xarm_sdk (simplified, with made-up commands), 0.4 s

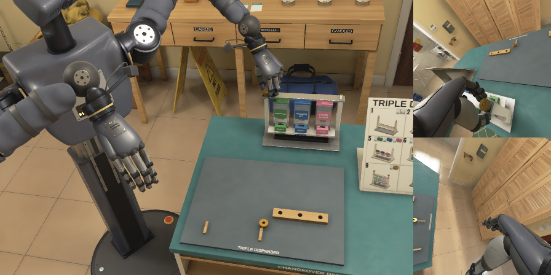R 483 -58 446, 0 0 -100, 100 0 0, 96, tips 15 -12 123, 21 106 124, 4 106 125, -13 107 122, -28 104 102. L 295 527 210, -1 1 -100, -99 12 1, 31, tips 14 -25 124, 24 -70 126, 7 -70 125, -10 -40 66, -21 -39 59. Base. Camera 1115 -275 1123, -60 39 -70, 63 77 -12
right.set_servo_cartesian([483.2, -58.3, 445.5, -180.0, 0.0, 90.0])
right.set_gripper_position(850)
right.move_thumb(14.9, -12.0, 123.1)
right.move_index(21.1, 105.6, 124.2)
right.move_middle(3.9, 106.3, 125.3)
right.move_ring(-12.5, 106.7, 121.6)
right.move_little(-28.2, 104.4, 102.2)
left.set_servo_cartesian([295.1, 527.0, 209.6, 179.4, 0.4, -97.0])
left.set_gripper_position(271)
left.move_thumb(14.3, -24.5, 123.9)
left.move_index(24.2, -70.0, 125.7)
left.move_middle(6.5, -70.3, 125.1)
left.move_ring(-9.8, -39.9, 66.0)
left.move_little(-21.4, -39.3, 59.1)
base.move(0.0, 0.0, 0.0)

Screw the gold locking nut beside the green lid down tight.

right.set_servo_cartesian([483.8, -58.2, 445.3, -179.9, 0.0, 90.0])
left.set_servo_cartesian([295.2, 523.6, 209.2, 179.9, -0.1, -81.6])
left.set_gripper_position(272)
left.move_thumb(14.7, -24.7, 124.0)
left.move_middle(5.7, -69.4, 125.1)
left.move_ring(-9.8, -39.8, 65.9)
left.move_little(-21.0, -39.1, 59.3)
base.move(0.0, 0.1, 0.0)
